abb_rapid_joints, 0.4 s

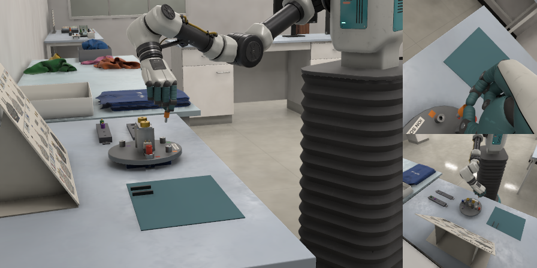R joints 60 6 57 40 -101 -63, 638 -188 133, 0 0 -100, 34 94 0, 0, tips 18 38 107, 19 53 109, 7 45 63, -10 43 56, -22 42 51. Torso joints 327. Base. Camera 1465 806 407, -67 -70 -25, -72 69 -2
MoveAbsJ [60.1,6.3,57.4,39.7,-100.6,-62.5], vmax, fine, tool0;
g_MoveTo 0.0;
Set_thumb [17.6,37.6,106.5];
Set_index [19.0,52.8,109.2];
Set_middle [6.6,44.6,63.1];
Set_ring [-10.0,42.7,56.0];
Set_little [-22.1,41.6,50.9];
Set_torso [327.3];
Set_base [0.0,0.0,0.0];

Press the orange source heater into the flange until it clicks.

MoveAbsJ [57.4,6.0,51.9,39.0,-93.7,-67.4], vmax, fine, tool0;
Set_thumb [19.8,49.8,99.3];
Set_index [21.4,40.9,101.3];
Set_middle [6.6,44.6,63.0];
Set_ring [-10.2,43.1,56.4];
Set_little [-21.9,41.6,50.9];
Set_base [0.1,0.0,0.0];
